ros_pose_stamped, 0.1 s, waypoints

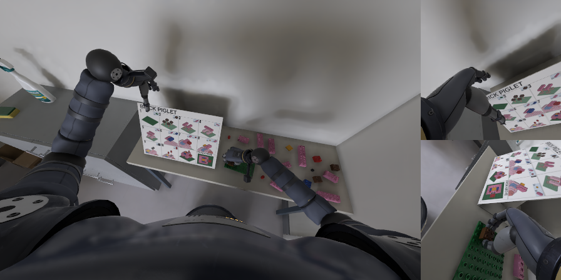R 423 -80 792, 15 -5 -99, 31 95 0, 27, tips 15 23 124, 24 64 126, 6 66 125, -10 43 56, -22 42 51. L 535 282 1110, 0 0 -100, -100 0 0, 96, tips 15 12 123, 21 -106 124, 4 -106 125, -13 -107 122, -28 -104 102. Base. Camera 118 6 1507, 52 5 -85, 9 -100 0
right_pose: {position: {x: 0.4227, y: -0.0796, z: 0.7917}, orientation: {x: 0.157, y: 0.985, z: -0.012, w: 0.078}}
right_gripper: {position: 0.0265}
right_thumb: {thumb_x: 0.0149, thumb_y: 0.0234, thumb_z: 0.1242}
right_index: {index_x: 0.0241, index_y: 0.0643, index_z: 0.1256}
right_middle: {middle_x: 0.0061, middle_y: 0.0656, middle_z: 0.1251}
right_ring: {ring_x: -0.0101, ring_y: 0.0432, ring_z: 0.0560}
right_little: {little_x: -0.0218, little_y: 0.0416, little_z: 0.0507}
left_pose: {position: {x: 0.5355, y: 0.2820, z: 1.1104}, orientation: {x: 0.707, y: -0.707, z: 0.000, w: 0.000}}
left_gripper: {position: 0.0960}
left_thumb: {thumb_x: 0.0151, thumb_y: 0.0120, thumb_z: 0.1231}
left_index: {index_x: 0.0211, index_y: -0.1057, index_z: 0.1242}
left_middle: {middle_x: 0.0040, middle_y: -0.1062, middle_z: 0.1253}
left_ring: {ring_x: -0.0125, ring_y: -0.1069, ring_z: 0.1215}
left_little: {little_x: -0.0281, little_y: -0.1044, little_z: 0.1022}
base: {forward: 0.0000, left: 0.0000, turn_left: 0.000}

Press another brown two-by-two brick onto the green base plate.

right_pose: {position: {x: 0.4227, y: -0.0796, z: 0.7877}, orientation: {x: 0.155, y: 0.985, z: -0.012, w: 0.077}}
right_gripper: {position: 0.0105}
right_thumb: {thumb_x: 0.0200, thumb_y: 0.0666, thumb_z: 0.1052}
right_index: {index_x: 0.0211, index_y: 0.0423, index_z: 0.1166}
right_middle: {middle_x: 0.0053, middle_y: 0.0454, middle_z: 0.1160}
right_ring: {ring_x: -0.0101, ring_y: 0.0432, ring_z: 0.0570}
right_little: {little_x: -0.0213, little_y: 0.0412, little_z: 0.0509}
left_pose: {position: {x: 0.5365, y: 0.2820, z: 1.1104}, orientation: {x: 0.707, y: -0.707, z: 0.000, w: 0.000}}
